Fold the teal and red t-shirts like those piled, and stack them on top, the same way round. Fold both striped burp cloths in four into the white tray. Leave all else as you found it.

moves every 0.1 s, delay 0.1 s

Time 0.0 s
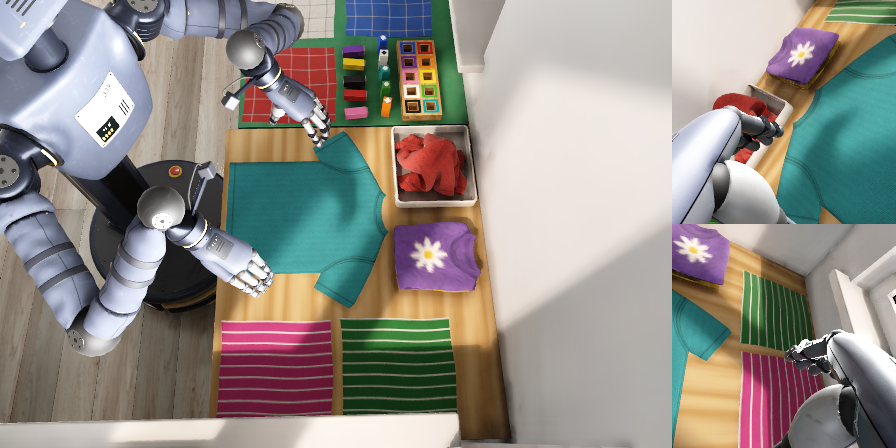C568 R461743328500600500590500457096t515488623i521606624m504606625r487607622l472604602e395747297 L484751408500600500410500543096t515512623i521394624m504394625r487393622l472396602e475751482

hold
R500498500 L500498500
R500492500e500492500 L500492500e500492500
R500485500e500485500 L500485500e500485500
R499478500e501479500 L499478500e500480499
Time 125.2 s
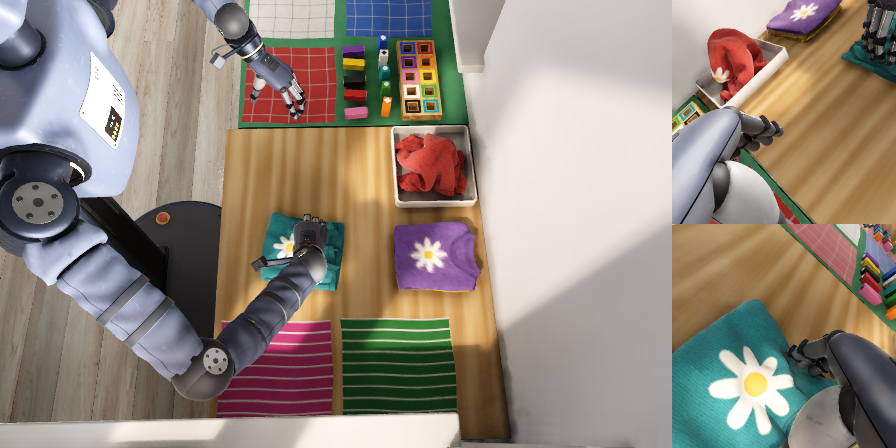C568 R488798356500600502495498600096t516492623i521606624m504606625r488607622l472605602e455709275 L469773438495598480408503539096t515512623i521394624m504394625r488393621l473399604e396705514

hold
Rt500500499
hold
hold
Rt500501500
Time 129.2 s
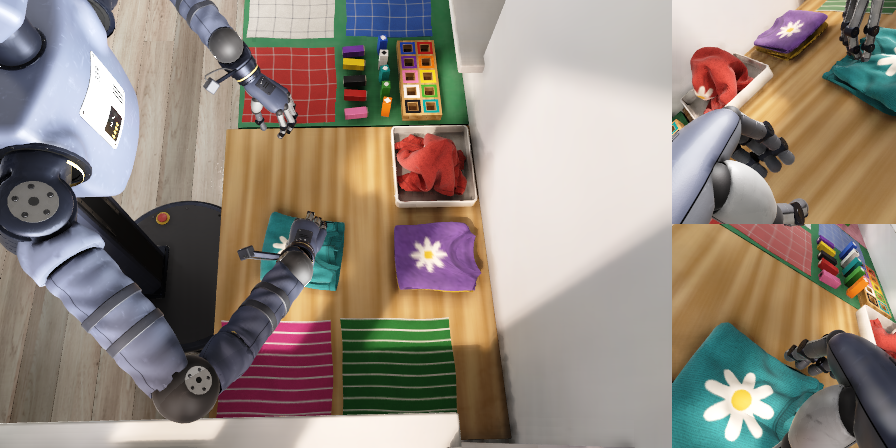C568 R486786354496600506520495598096t515488623i521605624m504606625r488606622l472604602e452700267 L468774423498598478408507540033t515478625i521430626m504429625r488429621l472427609e397720507

R494499493502513502500t500515501i500486501m500487501r500489500 L498503478499501498500i500499500
R493500493503515502500t500513500i500488500m500487500r500489500l501493503 L498504477499500498500i500499500
R493499493503515501500t500513500i500488500m500488500r500489500l501491503 L498505477499500498500
R491499494503515501500t500513500i500489500m500488500r500489500l500484502 L499505476499500498500
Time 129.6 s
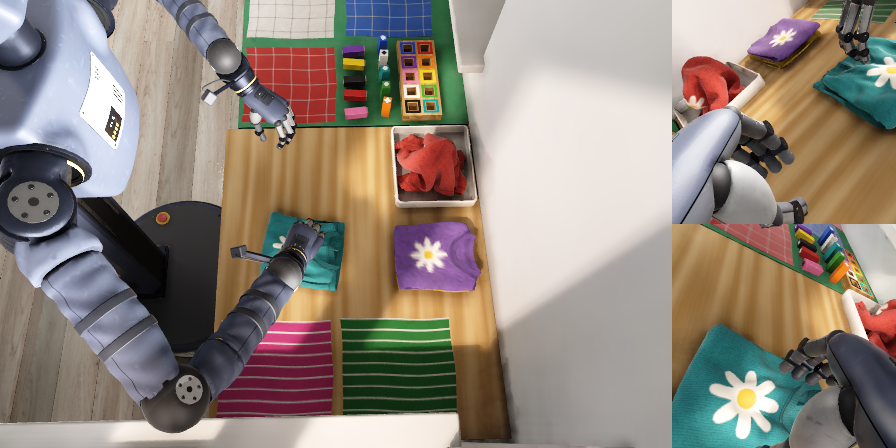C568 R484786351495599510537492593068t515505624i521588626m504589626r488592622l472595607e448699263 L468775415500597477409510540032t515476625i521429625m504430625r488430621l472427609e397728501

R491499494504516500500t500512500i500488500m500488500r500488500l500485501 L499504476499500498500
R491500493504516500500t500510500i500490500m500489500r500488500l500488500 L499504477499501498500
R491500492503516500500t500503500i500494500m500495500r500493500l500495500 L500505476499501497500
R491500492503516500500t500502500i500497500m500497500r500494500l500496500 L500505474499500497500
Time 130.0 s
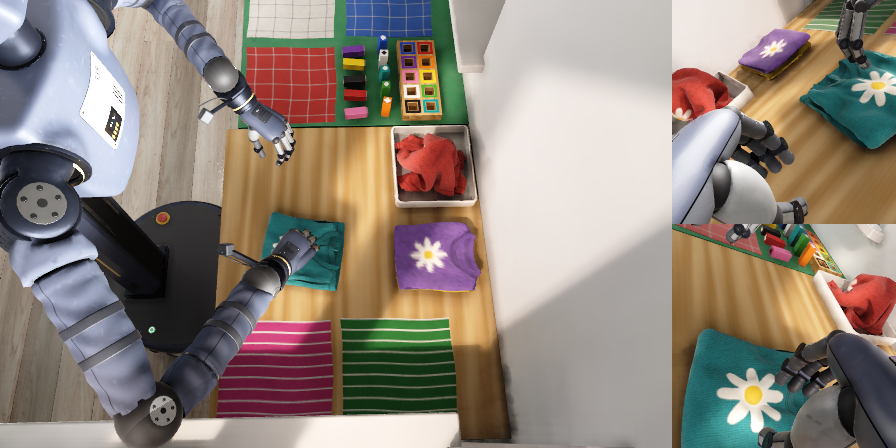C568 R480786349497599516557488581038t515520624i521573626m504574625r488576622l473577609e437704258 L467777405503597476409513541032t515476625i521430625m504430625r488430621l472427609e397736493

R491500493504516499500t500499500m500499500 L500506472499500497500e501518476
R491500494504515499500t500505499i500496499m500498499 L500506470499500496500e502517475
R491500494503515499500t500503500i500500499m500499500 L500507469498501496500e499517473
R491500495503514499500t500504500i500498500m500499500 L500508468498501496500e497517472
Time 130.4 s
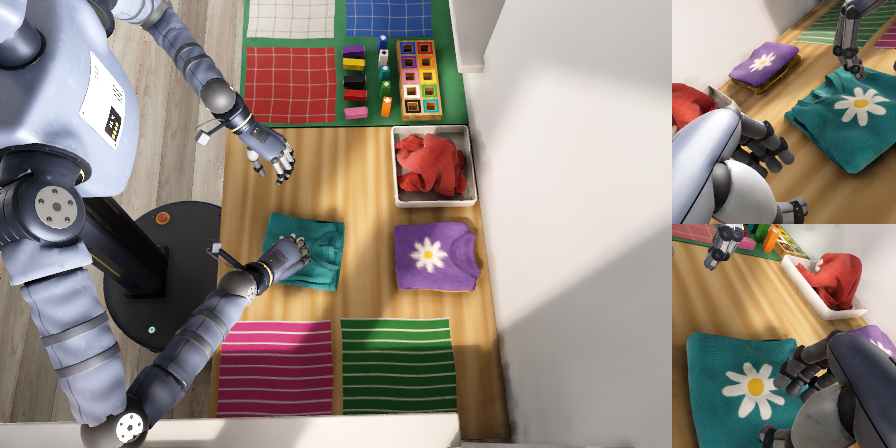C568 R476786346502598522574484565033t515522624i521569625m504571625r488571622l473573609e423711255 L468780393508596474410518541032t515476625i521430625m504430625r488430621l472427609e398744482

R490500496503514498500t500499500i500502500m500501500 L500508469498500496500
R491500497502513498500t500499500m499500500 L500508471498500497500
R491501498502512498500 L500508475498501497500
R491503499502512498500 L500509478499501497500
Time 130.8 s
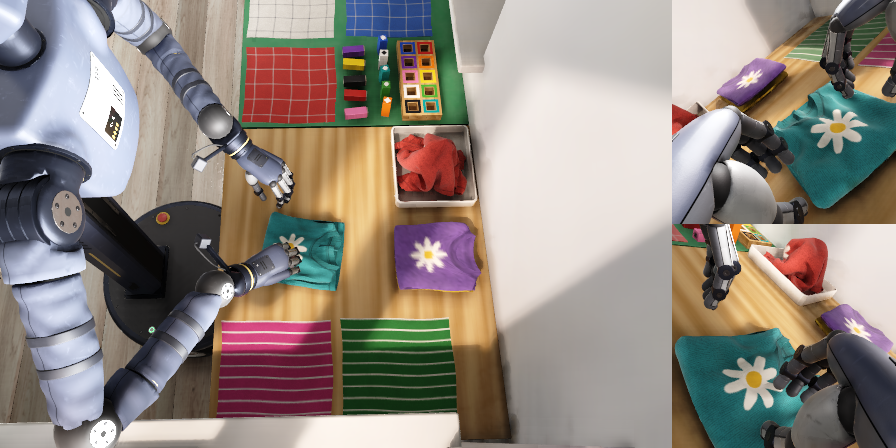C568 R473785344509597525586480548031t515523624i521570625m504570625r488571622l473573609e411716254 L468783379512595472412524541032t515476625i521430625m504430625r488430621l472427609e397751470

R491505499502511499500 L500510483499500498500
R491507499502511498500e480511506 L499510489
R491509499502510498500e479512508 L499510494499500499500
R490511499502510498500e477514510 L500510498
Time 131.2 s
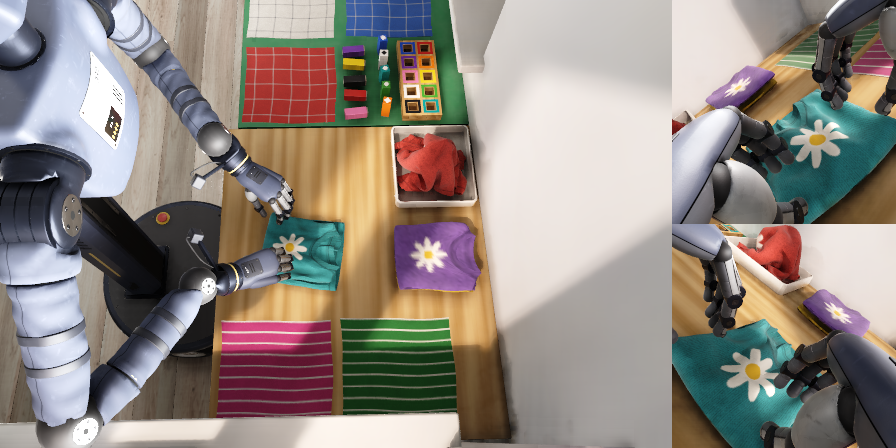C568 R469787343516595526592476532031t515523624i521570625m503570625r488571622l473573609e401721256 L468788372515594470413526541032t515476625i521430625m504430625r488430621l472427609e395753463

R490512499501510498500 L500511500
R491512500501509498500 L500512501
R493509500501507499500 L500508500
R497505500500503499500 L500504500
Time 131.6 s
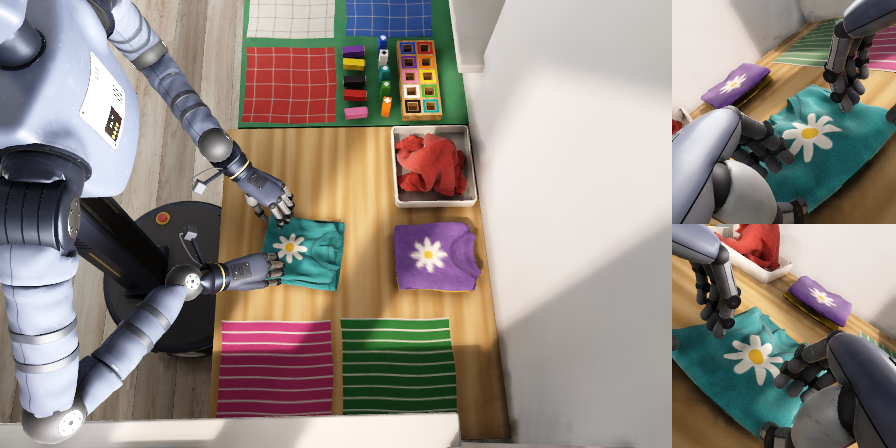C568 R465792343522594526595473518031t515523624i521570625m503570625r488571622l473573609e392727261 L469792371516594470413528541032t515476625i521430625m504430625r488430621l472427609e394754462

hold
R500500500
hold
R500502500 L500502500
